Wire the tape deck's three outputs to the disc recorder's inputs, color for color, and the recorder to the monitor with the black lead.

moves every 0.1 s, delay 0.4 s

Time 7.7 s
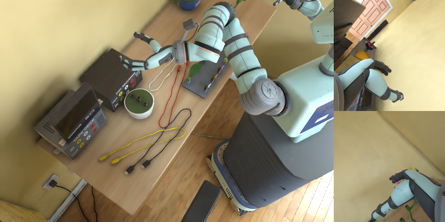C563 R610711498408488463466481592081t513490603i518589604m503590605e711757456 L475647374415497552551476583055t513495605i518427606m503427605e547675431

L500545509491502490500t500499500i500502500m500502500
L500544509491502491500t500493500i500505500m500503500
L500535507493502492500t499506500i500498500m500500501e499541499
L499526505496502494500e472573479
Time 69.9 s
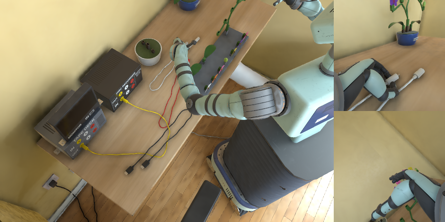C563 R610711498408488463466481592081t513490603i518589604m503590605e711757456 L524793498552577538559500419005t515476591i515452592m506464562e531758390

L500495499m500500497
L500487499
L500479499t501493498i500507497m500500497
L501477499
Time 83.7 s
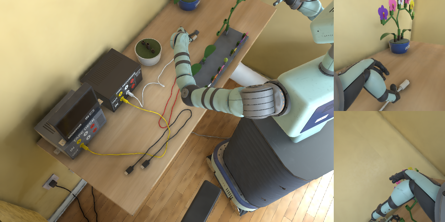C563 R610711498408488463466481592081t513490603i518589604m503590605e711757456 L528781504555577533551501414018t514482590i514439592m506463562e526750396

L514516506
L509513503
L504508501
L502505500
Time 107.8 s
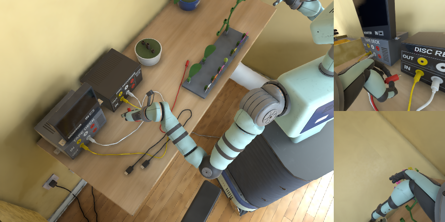C563 R610711498408489463466481592081t513490603i518589604m503590605e711757456 L456779390472580554588500547003t514473590i517453592m505463553e541762325

L471507477499486500500e484497515
L476505487499490500500
L481503496500494500500
L487501501
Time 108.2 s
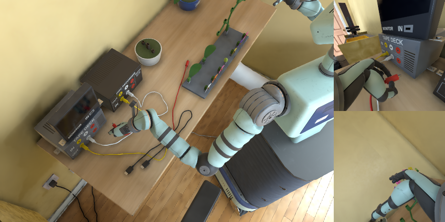C563 R610711498408489463466481592081t513490603i518589604m503590605e711757456 L441783373459580543572500570003t514473590i517453592m505463553e537761328

L492499504
Lt502494498i500507496
Lt502497499i500505497
hold
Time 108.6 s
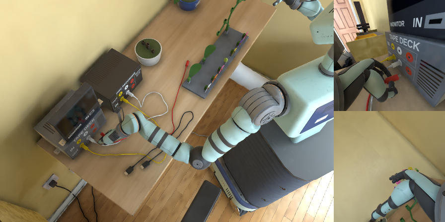C563 R610711498408489463466481592081t513490603i518589604m503590605e711757456 L430786366453581536560500580003t514473590i517453592m505463553e531759334

hold
Lt501496499
hold
L498499502499501500500
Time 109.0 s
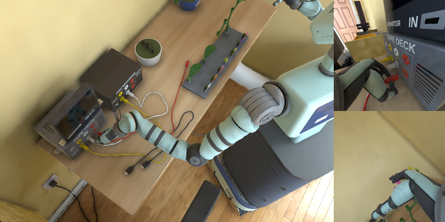C563 R610711498408489463466481592081t513490603i518589604m503590605e711757456 L428786367453581536560500580004t515474590i516453592m505463553e529759336

L496499504498501499500
L496498504
L496498503
L497497503500501500500
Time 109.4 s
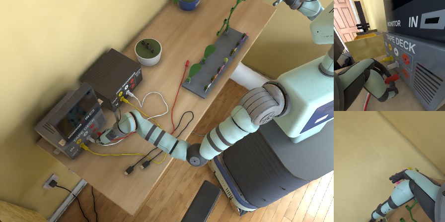C563 R610711498408489463466481592081t513490603i518589604m503590605e711757456 L428786367453581536560500580004t515474591i516452592m505463553e529759336

L498497502
L497498502t501495498
L497499503t501494498i501507497
Lt502493497i501507496
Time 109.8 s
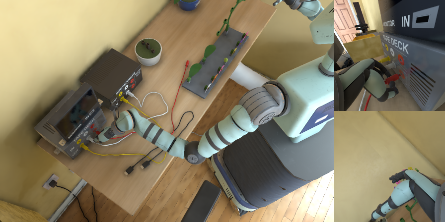C563 R610711498408489463466481592081t513490603i518589604m503590605e711757456 L425786369454582534561501580004t515475591i516452592m505463553e527758338

Lt502492497i501508495
Lt502491497i501509495
Li502510495
hold
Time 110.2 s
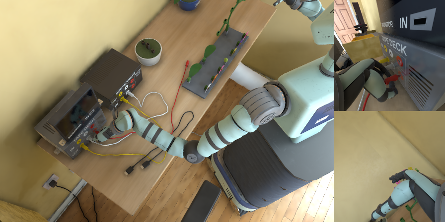C563 R610711497408488463466481592081t513490603i518589604m503590605e711757456 L425786369454582535561501579004t514474590i516452592m505463553e526757339

L500499501
L503499500
L506498497
L509498495i499511493
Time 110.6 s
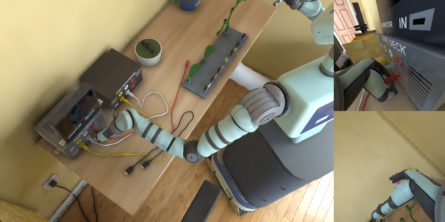C563 R610711498408488463466481592081t513490603i518589604m503590605e711757456 L425786369454582535561501579004t514474590i515452592m505463553e526757339

L509498495t502494498i498508495
L506497496t502497499i498506496
L503498497
Li501505497
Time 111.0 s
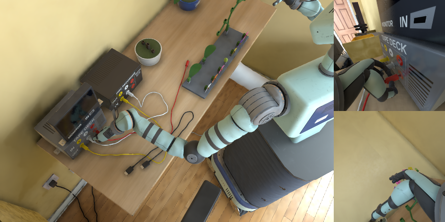C563 R610711498408489463466481592081t513490603i518589604m503590605e711757456 L425786369454582535561501579003t514473590i518453592m505463553e527758338

hold
hold
hold
hold
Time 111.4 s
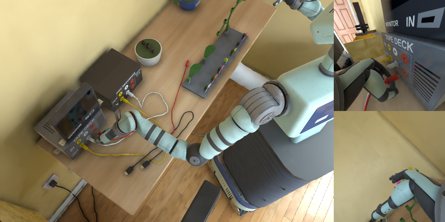C563 R610711498408489463466481592081t513490603i518589604m503590605e711757456 L428786367454582535561501579004t516474591i515453592m505463553e529759336

L502497500
hold
hold
hold
L499499500501503501500
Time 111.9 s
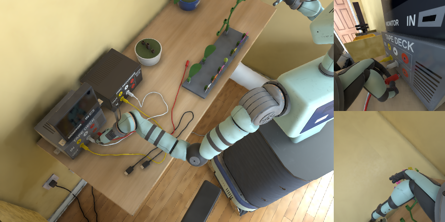C563 R610711498408489463466481592081t513490603i518589604m503590605e711757456 L428786367454582535561501579004t516474591i515453592m505463553e529759336

L497500500501506502500
L496499501501505502500
L496498502
L496498503500501501500
L497498503e496496501
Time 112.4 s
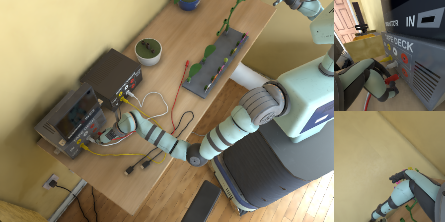C563 R610711498408489463466481592081t513490603i518589604m503590605e711757456 L428786367454581536563501578004t516474591i515453592m505463553e529758335

L498498502
L497499501t499495498
L497499501
L497499502t500494498i501506497
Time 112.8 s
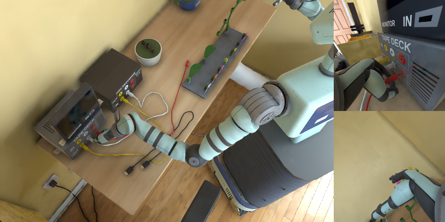C563 R610711498408489463466481592081t513490603i518589604m503590605e711757456 L425786368455580539566501575004t516475591i515453592m505463553e528757335

Lt501493498i501507496
Lt502492497i502508495
Lt502491497i502509495
Lt502490496i502510494
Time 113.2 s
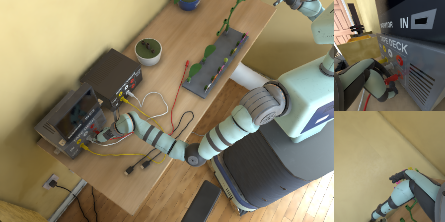C563 R611711498408488463466481592081t513490603i518589604m503590605e711757456 L425786369454580539566502575004t514474590i515453592m505463553e526756335

hold
L500499500
L502498499
L504498498
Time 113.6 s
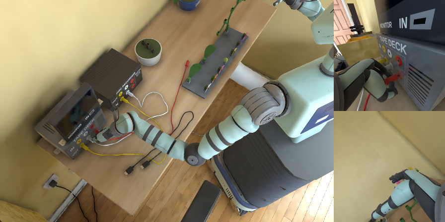C563 R610711498408488463466481592081t513490603i518589604m503590605e711757456 L424786369454580539566502575004t514474590i516453592m505463553e526756336

L507498496t502492497i500509495
L509498494t502495498i499507496
L508498495t502496499i499505497
L505499497
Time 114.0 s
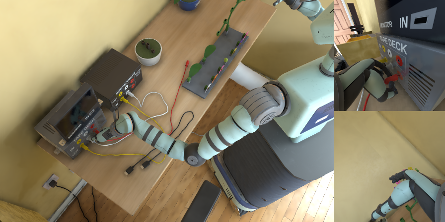C563 R610711498408489463466481592081t513490603i518589604m503590605e711757456 L424786369454580539566502575003t514474590i517453592m505463553e526756335

L503498499
hold
hold
hold
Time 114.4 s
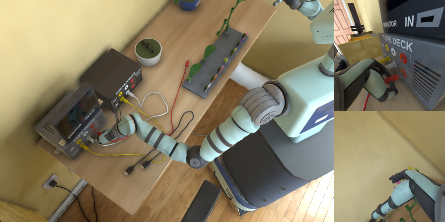C563 R610711498408489463466481592081t513490603i518589604m503590605e711757456 L427786367454580539566501575004t515474590i515453592m505463553e529757333

L499496502
L496495504501499499500
L496496504
L496498503
L496498503
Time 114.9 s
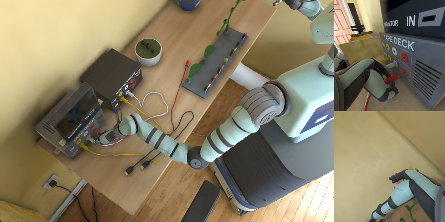C563 R610711498408489463466481592081t513490603i518589604m503590605e711757456 L428786367454580539566501575004t515474591i515452592m505463553e529757333

L497498502
L498498502
L498498502t500495498i501506497
Lt500494498i501507497
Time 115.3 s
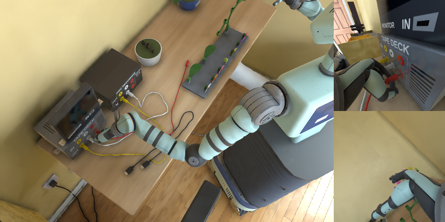C563 R610711498408489463466481592081t513490603i518589604m503590605e711757456 L425786369455580539566500575004t515474591i515452592m505463553e527757335

Lt501493497i502508496
Lt502492497i502509495
Lt502491497i502510495
Lt502491496i501510494
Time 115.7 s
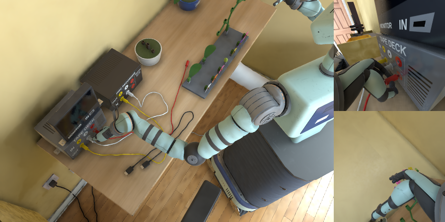C563 R610711498408489463466481592081t513490603i518589604m503590605e711757456 L424785370455580539566500576004t515474590i515452592m505463553e526756336

Lt503487494i502514491
Lt503480490i503519486
L500498502t503480489i504519486
L500498503i505520485
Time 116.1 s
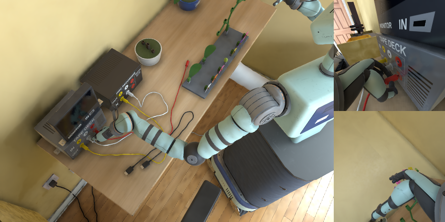C563 R610711498408489463466481592081t513490603i518589604m503590605e711757456 L424786370455580539565500576004t514474590i517452592m505463553e526756336

L499498504
L498498505
L498497506
L497497506
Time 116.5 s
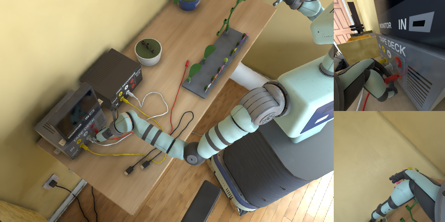C563 R610711498408489463466481592081t513490603i518589604m503590605e711757456 L424786370455580539565500576002t514472589i515452592m505463553e526756337

L496497506
L495497507
L495497507
L495497507
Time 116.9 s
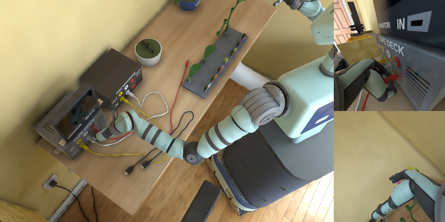C563 R610711497408489463466481592081t513490603i518589604m503590605e711757456 L424786370455580539565500576002t514472589i515452592m505463553e525756338

L495497507
hold
hold
L498498503t504484492i504518488
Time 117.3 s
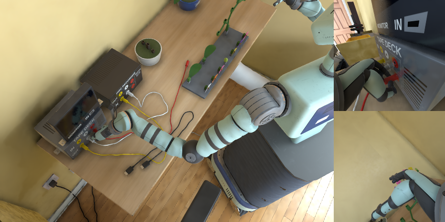C563 R610711497408489463466481592081t513490603i518589604m503590605e711757456 L423786371455580539565500576002t513472589i515452592m505463553e525756339

L500498500t502493497i502508496
L500498499t500501500i500501500
L500498500i500499500
Lt499502500i499498500
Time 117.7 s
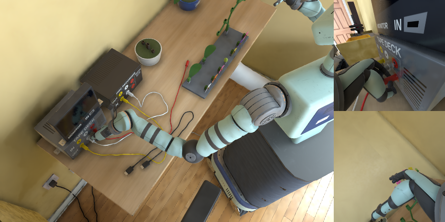C563 R610711497408489463466481592081t513490603i518589604m503590605e711757456 L423786371455580539565500576002t513472589i515452592m505463553e524756339

L501498500t500502500i500498500
L502495499t499505500i499496500
L503492497t500510501i498488499m500501504e500498495
L508487495t501509502m500501506e503499491
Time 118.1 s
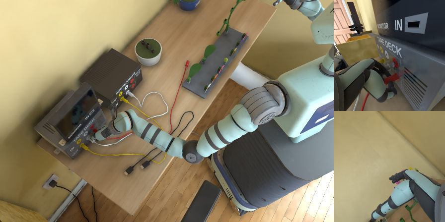C563 R610711498408489463466481592081t513490603i518589604m503590605e711757456 L423786371455580539566500576004t513473589i515450592m505463553e525756338

L513482492t501504501i499493499m500501507e506501488
L518480488m500500505
L521480486t501498500m500500503
L518484488t501499500m500500502
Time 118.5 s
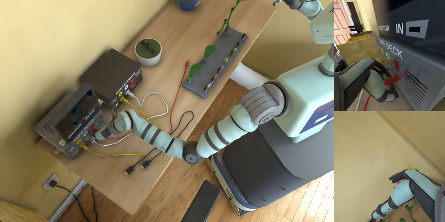C563 R610711498408489463466481592081t513490603i518589604m503590605e711757456 L424784370455580539566500575015t512481590i514443592m505463555e525756337

L513489491i500501500
L507494495
L503497498
hold
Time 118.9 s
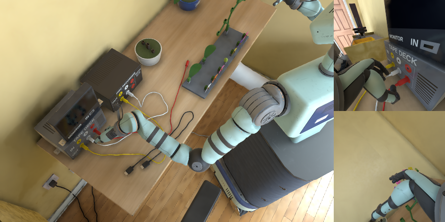C563 R610711498408489463466481592081t513490603i518589604m503590605e711757456 L431776365455580539566500575018t513482591i514439591m505464561e530757330

hold
L504497504500502500500
L509494509500505500500
L515491515500509500500
L520489521501513499500e505497491
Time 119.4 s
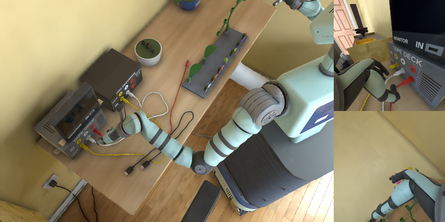C563 R610711498408489463466481592081t513490603i518589604m503590605e711757456 L434774363455580539566500575018t514482591i514440591m505464562e532757328

L524486527501516499500e504496489
L528485531501518499500e503496490
L529485533501519499500e502496491
L529486534501520499500
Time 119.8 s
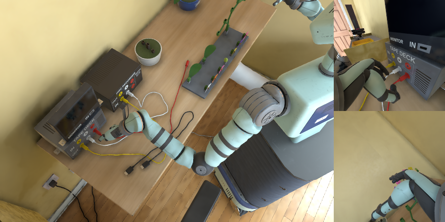C563 R610711498408489463466481592081t513490603i518589604m503590605e711757456 L437772367458580542571500570018t514482591i514440591m505464562e534758326

L529489534501520498500
L529491534501520498500
L529494534501520498500
L529496534501520498500
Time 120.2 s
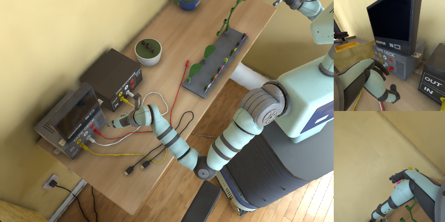C563 R610711498408489463466481592081t513490603i518589604m503590605e711757456 L449767381471580552587499550018t514482591i514440591m505464562e535756322

L528497534501520498500
L528497535501520498500
L528499535501519498500
L529501535501519498500
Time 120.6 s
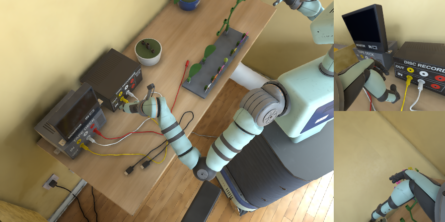C563 R610711498408489463466481592081t513490603i518589604m503590605e711757456 L462764396490580559597496522018t514482591i514440591m505464562e534754321

L529502535501520498500
L528503536500520498500
L528505536500520498500
L528506535500520499500
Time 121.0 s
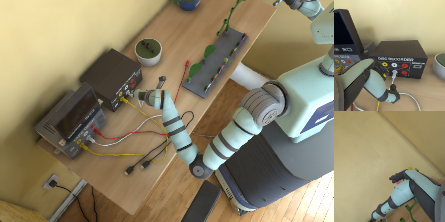C563 R610711498408489463466481592081t513490603i518589604m503590605e711757456 L475764411509580559600494493018t514482591i514440591m505464562e531753323

L528507535500519499500
L528509535500519498500
L529512536500520498500e494506531
L529515536500520499500e496508534
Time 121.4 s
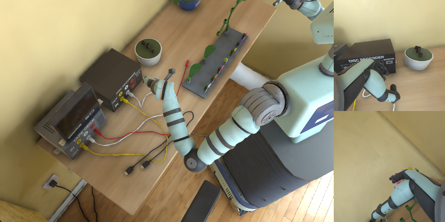C563 R610711498408489463466481592081t513490603i518589604m503590605e711757456 L488766427528580554593491464018t514482591i514440591m505464562e526753330

L529517536499519499500e497507535
L528517535499519498500e498507537
L525515532500517499500
L522513527500514499500
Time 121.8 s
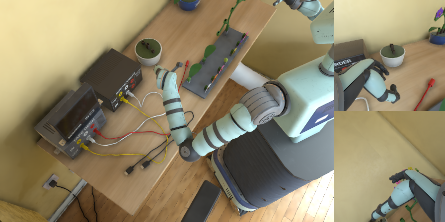C563 R610711498408489463466481592081t513490603i518589604m503590605e711757456 L501771442544579542578489439018t514482591i514440591m505464562e522754341

L516508519499510499500
L510504511500506500500
L505501504
L501499500500501500500
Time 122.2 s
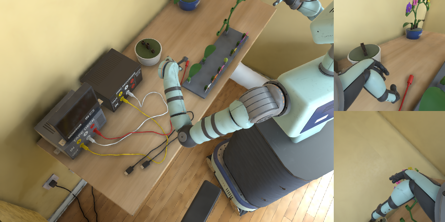C563 R610711498408489463466481592081t513490603i518589604m503590605e711757456 L514779457556579527558487419018t514482591i514440591m505464562e521757356

hold
hold
hold
hold
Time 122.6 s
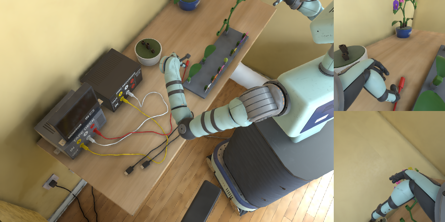C563 R610711498408489463466481592081t513490603i518589604m503590605e711757456 L519782463559578521549486414018t514482591i514440591m505464562e522758363

hold
L500499499
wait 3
L505502503
L510506507
L515509510500501501500
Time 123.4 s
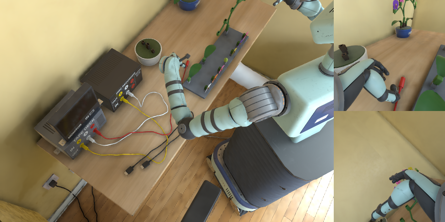C563 R610711498408489463466481592081t513490603i518589604m503590605e711757456 L519782463559578520548486414018t514482591i514440591m505464562e522757363

L517510511
L514510509500500501500
L511510506500500502500
L508509504
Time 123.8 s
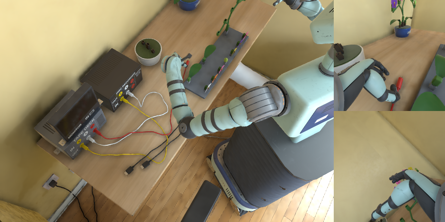C563 R610711498408489463466481592081t513490603i518589604m503590605e711757456 L521784465559578520548486414018t514482591i514440591m505464562e523758364

L504507502501500502500
L498505501502499503500
L493502502502498503500
L490500502503496504500
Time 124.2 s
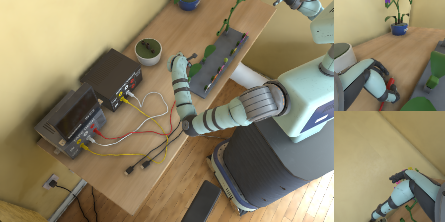C563 R610711498408488463466481592081t513490603i518589604m503590605e711757456 L527790469557580519548487413018t514482591i514440591m505464562e526761367

L488499502503496504500
L487499502502495504500
L487499502502494504500
L488499501502493504500
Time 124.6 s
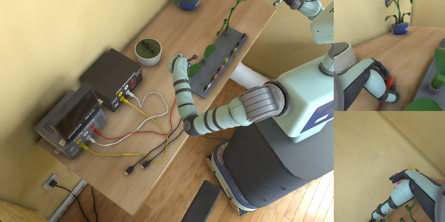C563 R610711498408489463466481592081t513490603i518589604m503590605e711757456 L525792470554581523550491414018t514482591i514440591m505464562e528762368

L488498501501491503500
L490498501501491503500
L493498500501492503500
L499497499500494501500
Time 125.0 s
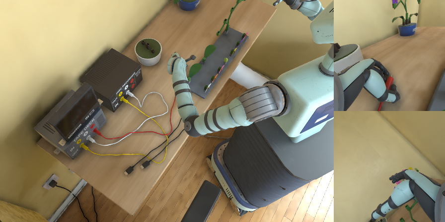C563 R610711498408489463466481592081t513490603i518589604m503590605e711757456 L519792472547583530557497418018t514482591i514440591m505464562e529763368

L503497498500496500500
hold
hold
hold
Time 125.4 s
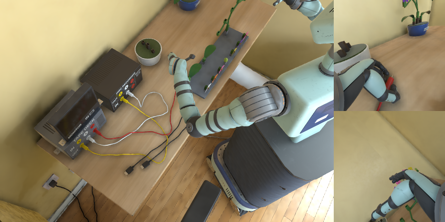C563 R610711498408488463466481592081t513490603i518589604m503590605e711757456 L515792472539585536567500426018t514482591i514440591m505464562e531765367

L500499498499497499500t500499500i500501500
L500499497498494498500
L500499496497491496500t500494498i501506498m500500499
L500499495496489495500t500499500i500501500m500499500
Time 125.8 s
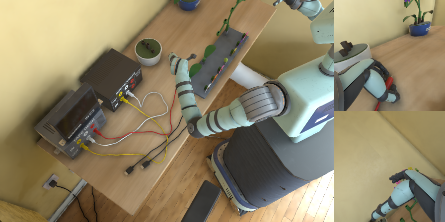C563 R610711498408488463466481592081t513490603i518589604m503590605e711757456 L516792472538585537569500428018t514482591i514440591m505464562e532765367

L500498495496488495500t500494498i501505498m500500499
L500498495496487495500t500501501i500499501m500500501
L500499496496487495500
L500500496496489495500
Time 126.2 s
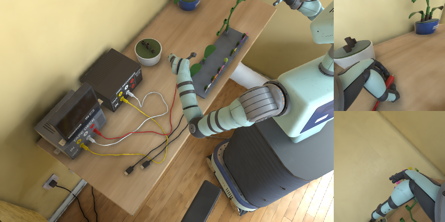C563 R610711498408488463466481592081t513490603i518589604m503590605e711757456 L516792471538584538576494436013t514479590i514443591m505464562e534767368

L500500497497493497500
L500501498499496499500
L500501498i499499501
Li499498501
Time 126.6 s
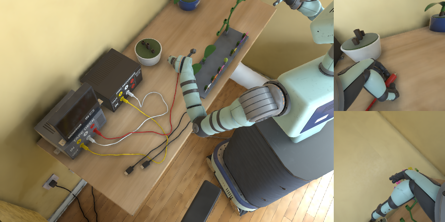C563 R610711498408488463466481592081t513490603i518589604m503590605e711757456 L515792470538584540586484452013t514479590i515443591m505464562e538769370

hold
hold
Lt501495500i500504501
hold
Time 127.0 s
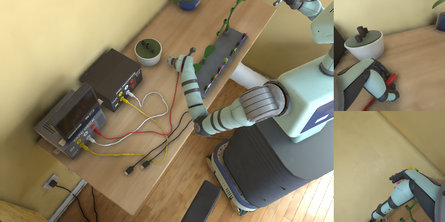C563 R610711498408488463466481592081t513490603i518589604m503590605e711757456 L515792469537583541588482457013t514479591i515443591m505464562e539769371

hold
Lt500497500i500504501
Li500504501
Lt499503500i500504501
Lt500501499i500501499
Lt501496498i501503498m500500498
